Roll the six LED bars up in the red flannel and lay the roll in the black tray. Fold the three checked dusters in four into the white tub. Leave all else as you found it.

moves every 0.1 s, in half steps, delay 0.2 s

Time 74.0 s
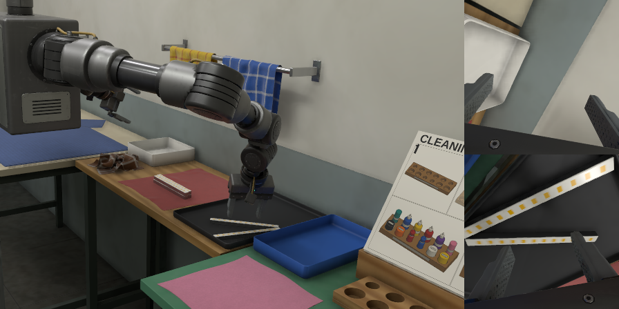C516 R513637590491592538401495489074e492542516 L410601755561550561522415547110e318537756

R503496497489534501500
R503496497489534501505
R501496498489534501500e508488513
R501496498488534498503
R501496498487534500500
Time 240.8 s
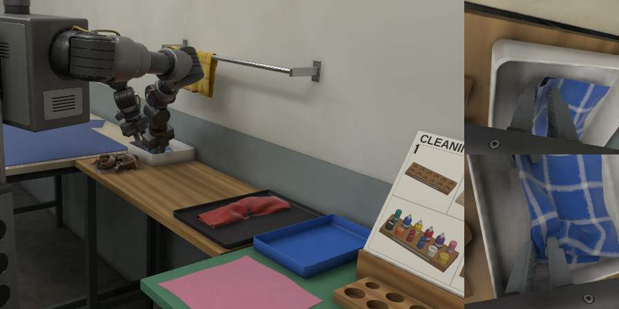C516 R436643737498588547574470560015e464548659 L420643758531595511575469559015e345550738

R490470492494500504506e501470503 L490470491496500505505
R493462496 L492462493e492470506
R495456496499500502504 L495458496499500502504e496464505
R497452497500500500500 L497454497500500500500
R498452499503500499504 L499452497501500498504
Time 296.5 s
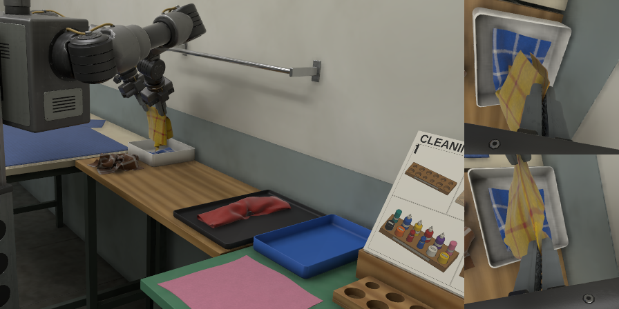C516 R439600738513585551570456556003e463516658 L422603759547588511570456556003e329530743

R487468489486506498500 L492498485474512489500
R487470489485506499500 L491500482474512489500
R487472489485504499500 L492502480472512489500
R488474492485504501500 L494502481472512489500
R487476489485504499500 L494504479471512491500
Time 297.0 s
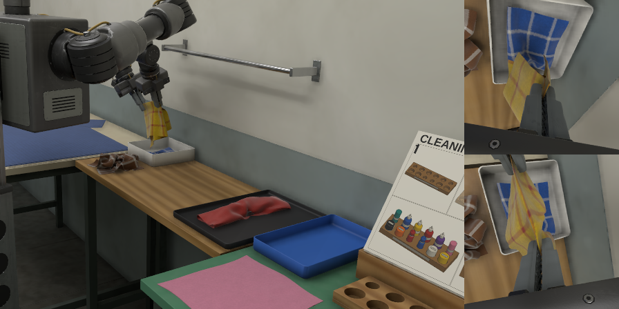C516 R435592736516590540572462558003e455510660 L420603755554583487572462558003e323534745

R487478489485504501500 L496504480473510491500
R487478489485504499500 L497508478471510491500
R487480489484504499500 L497506476472510489500
R487480489484504499500 L497508476472510489500
R488482492485504499500 L499508477474508489500
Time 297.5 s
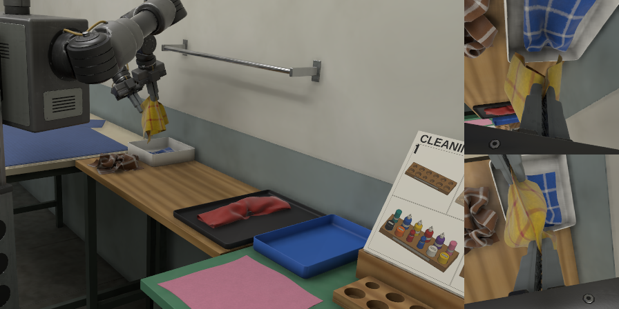C516 R432587733517595528574469560003e447506662 L419604750559572464574469559003e322540745

R490486492490502499500 L500508479480506491500
R496490494492502499500 L501506484485504495500
R497494495
hold
L500502500500500500500
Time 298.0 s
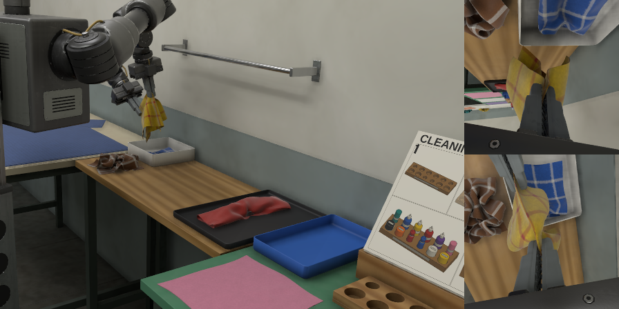C516 R430585732518597519575474560003e440505664 L419605745561562450575474560003e323545744

R500496500
hold
hold
hold
hold
hold
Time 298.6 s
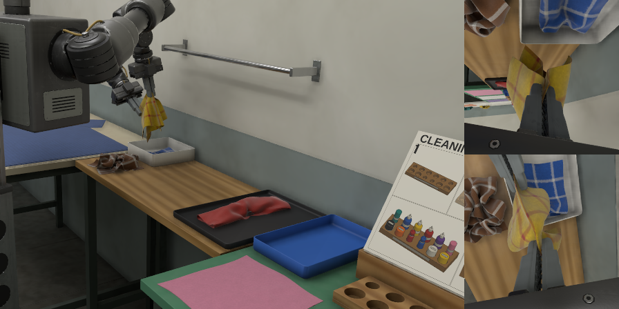C516 R430585732518597519575474560003e440505664 L419605745561561450575474560003e323545744

L500500500500500500500
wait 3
L500504500501500503509
L500504500501500503532
L501506498
L501504496500500500540
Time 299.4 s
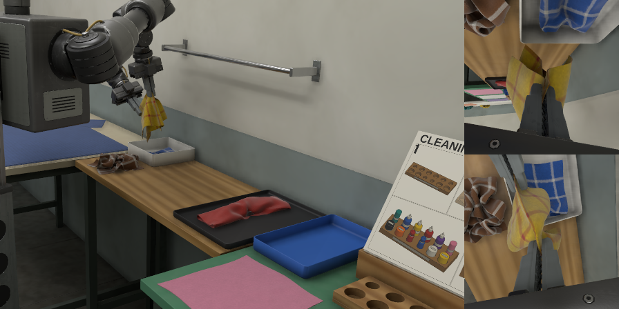C516 R430585732518597519575474560003e440505664 L419605745561561450575474560011e323545744

L504506493496502499532
L508510490493502496521
L511514487492504493500
L511514487490504491500
L510510489492504493500
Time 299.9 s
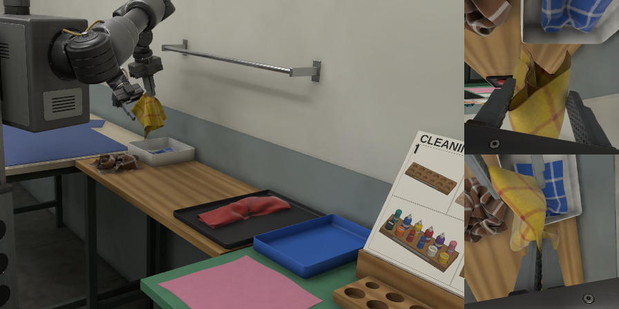C516 R430584732518597519575474560003e440505664 L420607744562558447576475560061e325548744

L507508492493502496500
hold
hold
hold
hold
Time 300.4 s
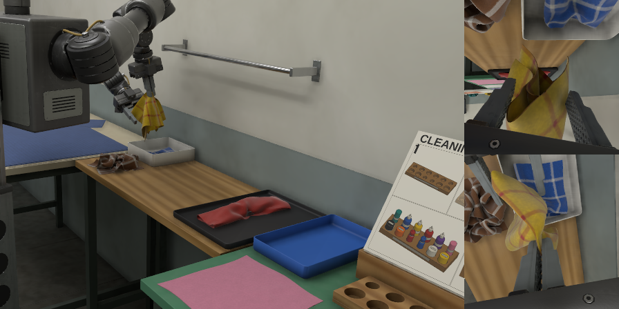C516 R430584732518597519575474560003e440505664 L422609742563553443576475560061e327551743

hold
hold
L501500498
hold
hold
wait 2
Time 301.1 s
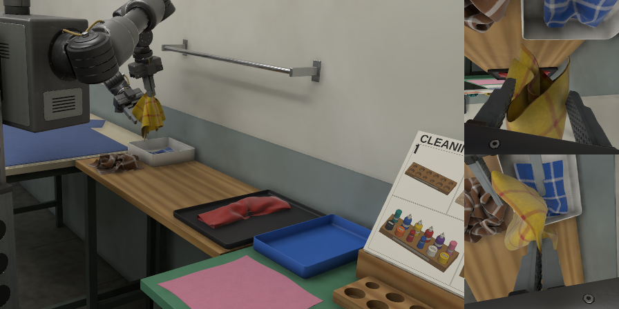C516 R430584732518597519575474560003e440505664 L422609742563553443576475560061e326551743

hold
R505496491503498503500 L497498501498500499500
R510492482508498509500 L497496503496500499500
R519486468512496514500 L497496503494500500500
R524482459515496518500 L499494502492502499500
R528478452517494520500 L499494502492502499500
R527478450517494520500 L499492502490502499500
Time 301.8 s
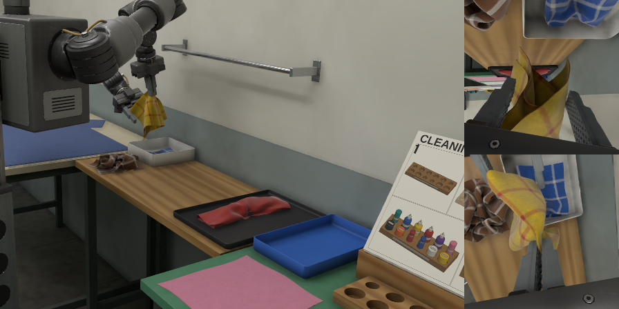C516 R432582727511596526576475560003e455503657 L421608742563551441576477561061e327551743

R526478447515494519500 L501492498488502498500
R526478447513494517500 L501490496487502496500
R528478446513494517500 L504490493487502496500
R529478444514496515500 L506490489487502496500
R529478442513496517500 L509490486487502496500
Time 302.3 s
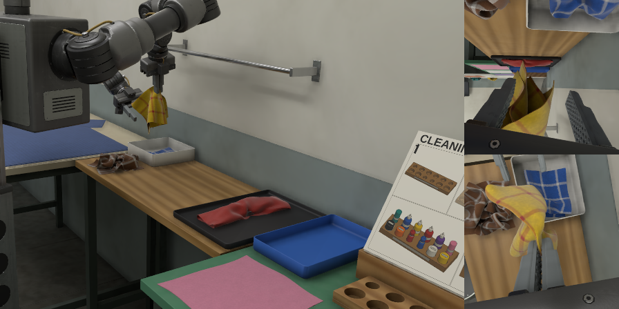C516 R439577715495592539576478561003e479502640 L421606742563543435576481562061e330552742

R529478442512496516500 L510488482487502496500
R530478440512496516500 L513486481487502496500
R527478442512496514500 L513486479487504494500
R524482451511496512500 L512490483489502494500
R516486465508496509500 L509492486492502498500
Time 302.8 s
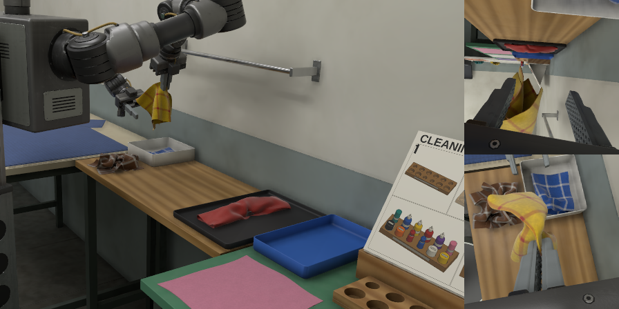C516 R446572701483586548577481561003e496506620 L424603738563534430577485562061e333554741

R507494484 L504496493496500499500
hold
hold
hold
hold
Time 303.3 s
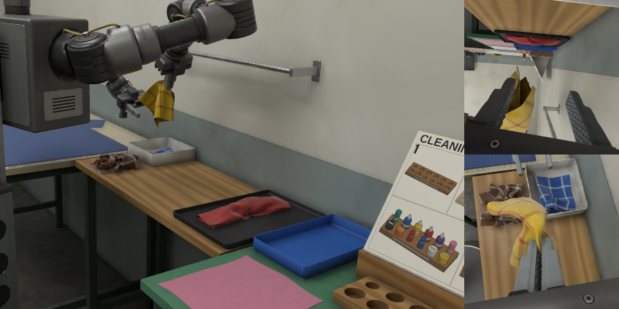C516 R448570696479583551577482561003e500508612 L425602737563530429577486562061e333556741

R501498498
hold
hold
hold
hold
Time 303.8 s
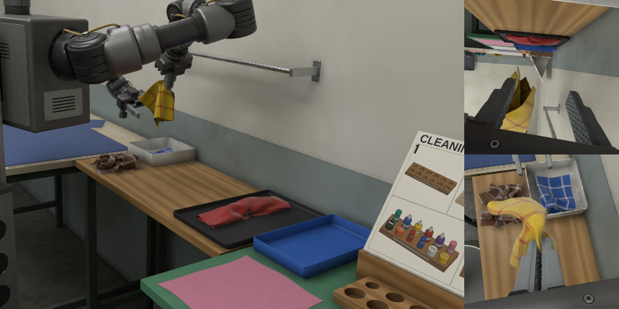C516 R448570696479583551577482561003e500508612 L425602737563530429577486562061e333556741

hold
hold
hold
hold
hold
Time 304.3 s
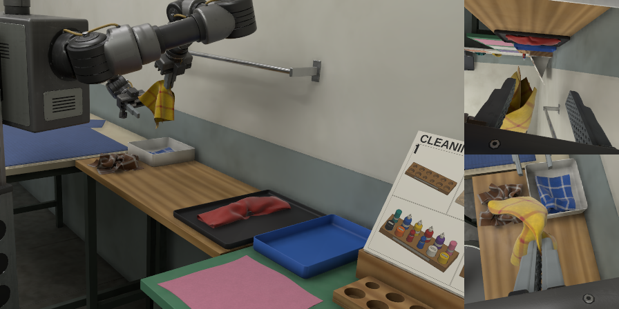C516 R448570696479583551577482561003e500508612 L425602737563530429577486562061e333556741

hold
hold
hold
hold
hold
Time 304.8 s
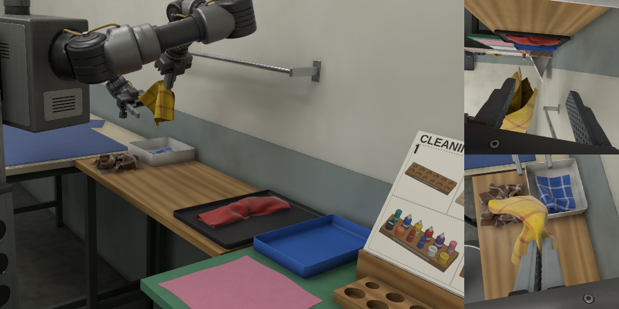C516 R448570696479583551577482561003e500508612 L425602737563530429577486562061e333556741

hold
hold
hold
hold
hold
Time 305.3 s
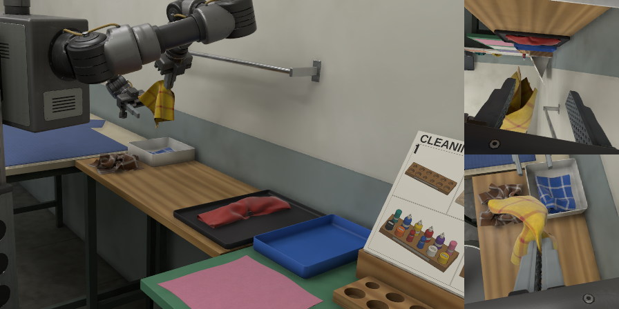C516 R448570696479583551577482561003e500508612 L425602737563530429577486562061e333556741

hold
hold
hold
L504496493496500499500
L509492484490502497492
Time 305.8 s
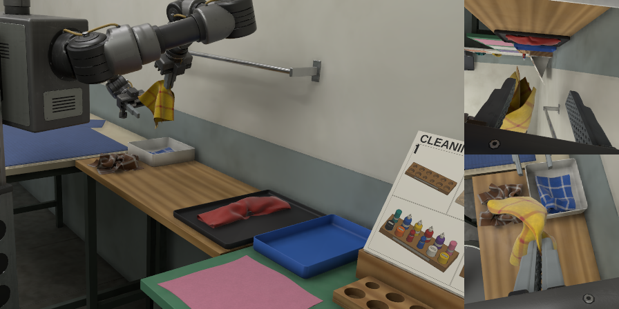C516 R448570696479583551577482561003e500508612 L425602737563530429577486562061e333556741

L518488472485502495500
L524486464481502494486
L526484458479502493500
L524484459479504493497
L519486468484502493500
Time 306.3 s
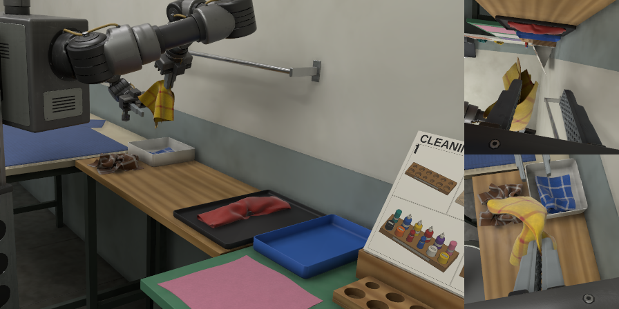C516 R448570696479583551577482561003e500508612 L429600730563519425578490562047e336560739

L514490477489502496500
L508494490494500498500
hold
hold
hold
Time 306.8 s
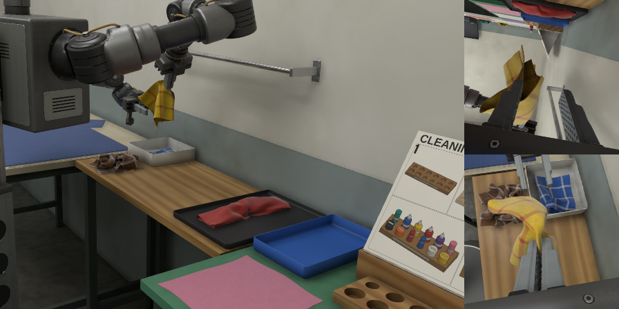C516 R448570696479583551577482561003e500508612 L433597725562511423578493562044e337564737

hold
hold
hold
L502500494
L506500489500500500497
L510500482
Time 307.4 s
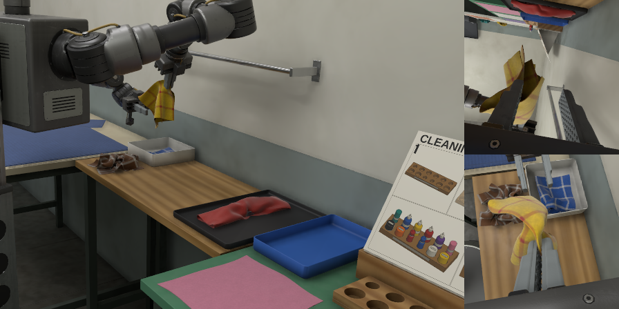C516 R448570696479583551577482561003e500508612 L433597725562511423578493562044e337564737

L514500477
L517500474
L515502473
L513502481
L509500486
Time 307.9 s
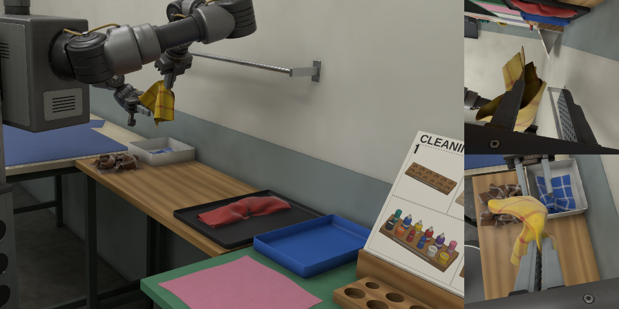C516 R448570696479583551577482561003e500508612 L436598720562511423578493562041e338566736

L504500493
hold
hold
hold
L500500500499500497489
hold
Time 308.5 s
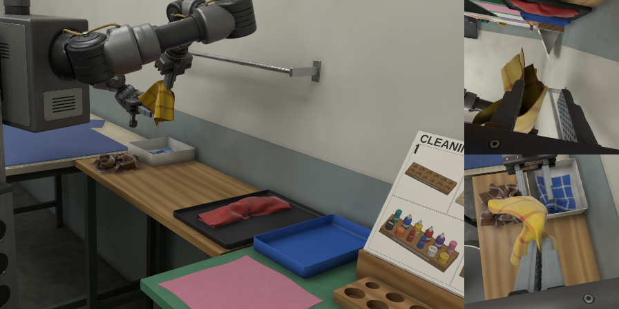C516 R448570696479583551577482561003e500508612 L437598718562511423578493562041e338567736

L500500500500500500500
hold
L500498500500500500490
hold
hold
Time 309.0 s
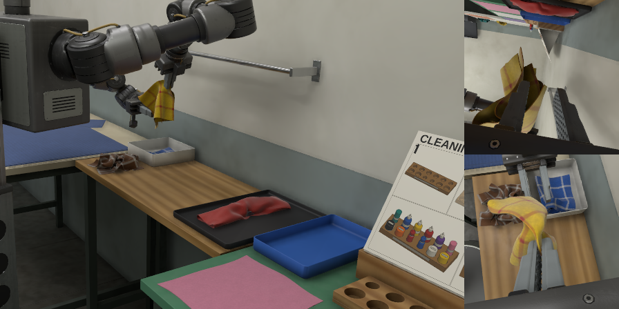C516 R448570696479583551577482561003e500508612 L437598718562510423578493562020e338567736

hold
L498500499500500500490
hold
hold
L500500500
L500500500500500500490
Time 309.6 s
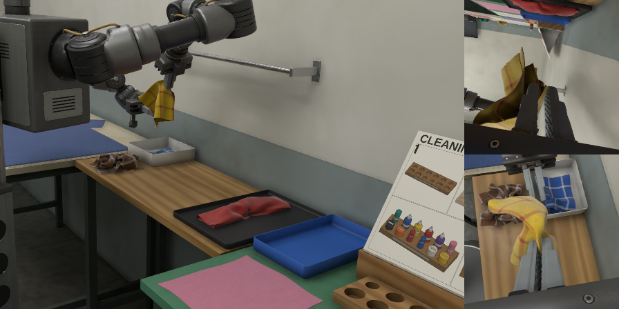C516 R448570696479583551577482561003e500508612 L437598718562510423578493562010e338568736

hold
hold
hold
hold
hold
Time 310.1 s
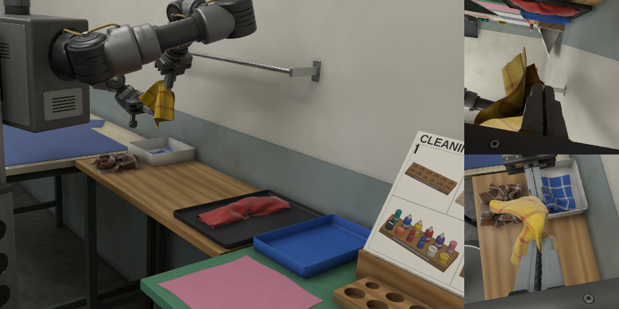C516 R448570696479583551577482561003e500508612 L437598718562510422578493562001e338568736

hold
hold
hold
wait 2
B500500496
B500500483
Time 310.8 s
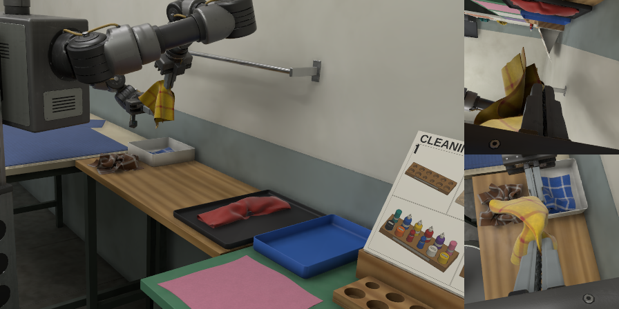C516 R448570696479583551577482561003e500508612 L437598718562510422578493562001e338567736

R501500498 L503500499 B500500464
R504500495 L506500496 B500500447
B500500438
B500500434
B500500439
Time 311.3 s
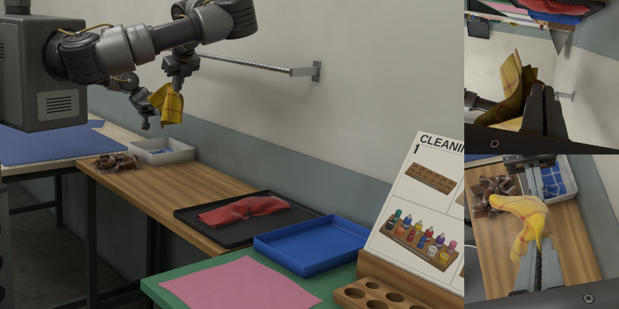C516 R461570682486584553585482550003e501508592 L453598705551510415586493551001e357568736

B500500449
B500500465
B500500483
R499500504 L497500503
hold
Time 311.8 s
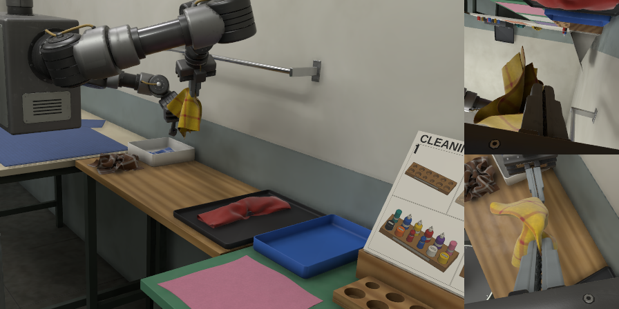C516 R473570663494583555592482536003e498508568 L469598688537510408593493536001e379568734

hold
hold
hold
hold
hold
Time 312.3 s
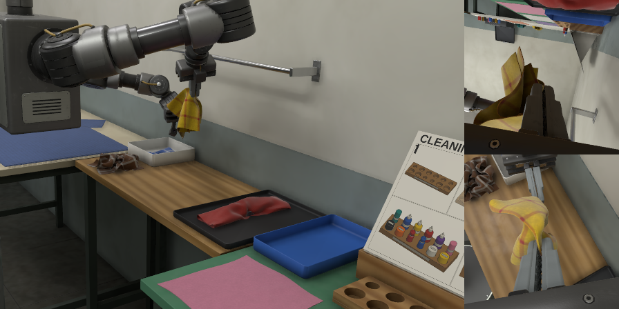C516 R472570664494583555591482536003e498508569 L468598689537510408593493537001e378568734

hold
hold
hold
hold
hold
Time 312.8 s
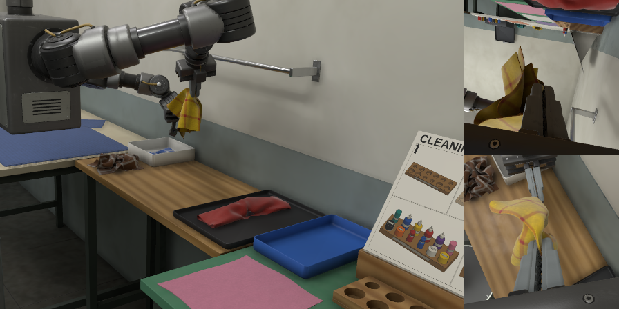C516 R472570664494583555591482536003e498508569 L468598689537510408593493537001e378568734

hold
hold
hold
hold
hold
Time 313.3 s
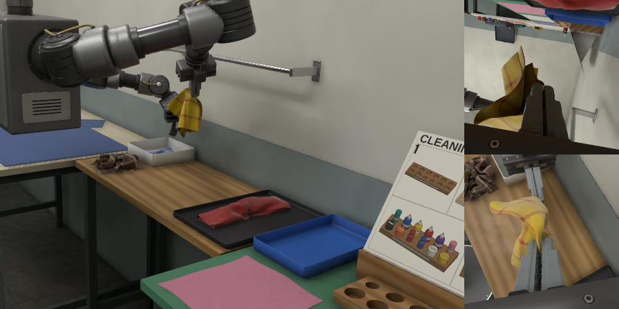C516 R472570664494583555591482536003e498508569 L468598689537510408593493537001e378568734

hold
hold
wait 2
R500502500502498501500 L496492499506498502500
R498506499506496502500 L492484499514496502500
R498512499509494505500 L486474498523492506500
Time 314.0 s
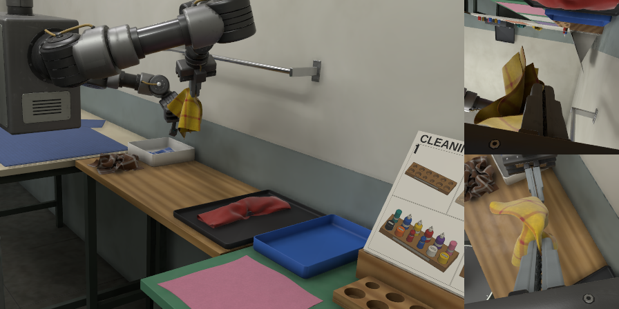C516 R472570664494583555591482536003e498508569 L468598689537510408593493537001e378567735

R499514497511492506500 L482468498531490508500
R498516499513492506500 L480462498535488507500
R496516499513490506500 L479462500535488507500
R496518499513490506500 L479462500535488507500
R496518501513490506500 L480464498535488507500
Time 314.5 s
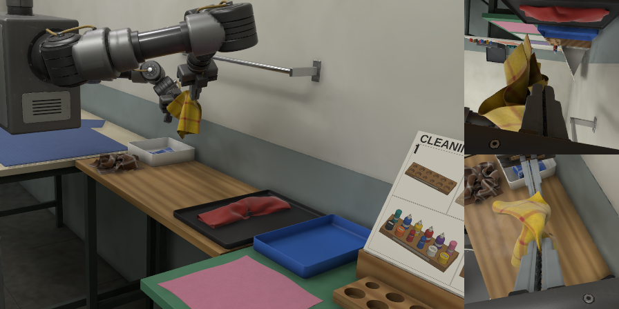C516 R472573664488579561590482540003e500516563 L464591688543532416590489542001e368562743

R496518501513492506500 L482466498535488507500
R496518501513492506500 L482468498535490507500
R498518499510490508500 L481468500535488509500
R496518501510490508500 L481468500535488509500
R496518501510490508500 L482470503532484511500
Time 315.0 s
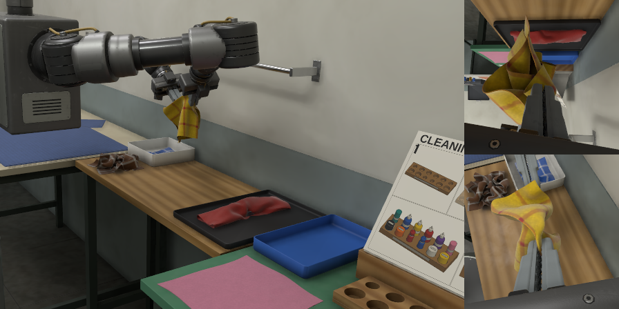C516 R471578665479571567587483546003e502525558 L460583688548557433587481546001e365550747

R495518503510490508500 L482470503532484512500
R494518504510490508500 L482470503532482512500
R492518506510490508500 L482470503532482512500
R492520506508490507500 L482472503532482512500e526416483
R490520505508488509500 L480472502532482512500e527398475
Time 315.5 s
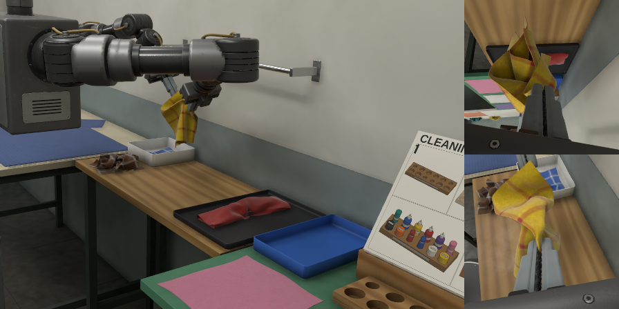C516 R470582665469564570584484552003e502533555 L455576689549576458582476552001e369534746

R489520507508488509500 L482472505532482512500e528390467
R489520507508490509500 L482476505532482512500e528394461
R487520508508490507500 L484476505532482511500e528396452
R489520509510490508500 L482476505532484511500e528400446
R489516507508490507500 L486480504524486510500e522420451
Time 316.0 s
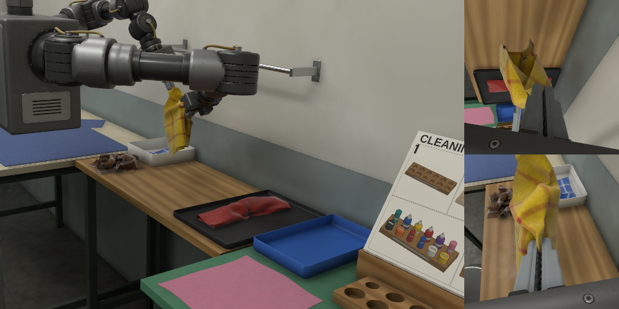C516 R468587667459557571580486558003e502539555 L451570690545588487576469557001e376510738

R492510506 L490486505516490507500e515442461
L494494504510494503500
R497502503
hold
hold
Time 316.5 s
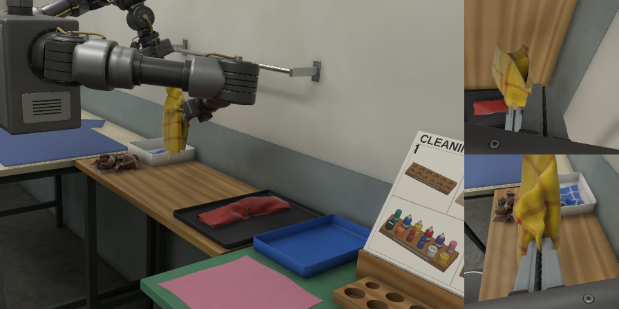C516 R466590668453553571578486561003e502543556 L449566691541591506573464558001e379498730

hold
hold
hold
R500500500500498500527
hold
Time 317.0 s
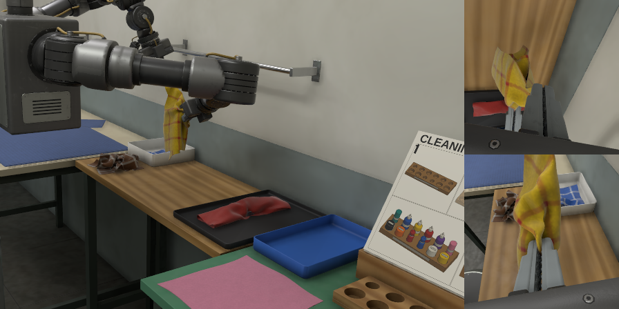C516 R466590668453553571578486561003e502543556 L449566691541591506573464558001e379498730

hold
hold
R498500499500500500529
hold
hold
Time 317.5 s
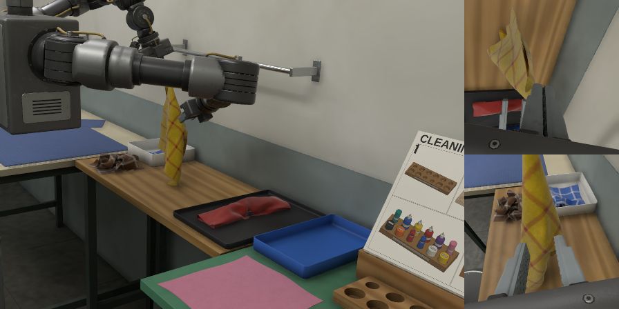C516 R466590668453553571577486562037e502543556 L449566691541591506573464558001e379498730

R500498500
hold
hold
R500500500
hold
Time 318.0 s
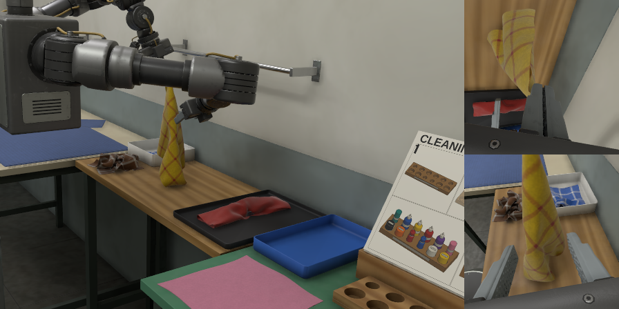C516 R466590668453553571577486562060e502543556 L449566691541591506573464558001e379498730

hold
hold
hold
R501508496503500505500
R504518493508500509504
